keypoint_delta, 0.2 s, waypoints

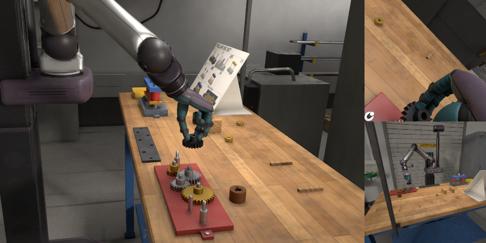R 40 317 868, 1 100 1, 90 -1 43, 14, tips 15 31 124, 23 58 126, 6 60 125, -10 43 56, -22 42 51. Base. Camera 447, 1 31 95, 100 -4 0

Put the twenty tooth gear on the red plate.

R497501422511500505486500493t503522493i498489496m500489495r500500500l501499501 B500500500
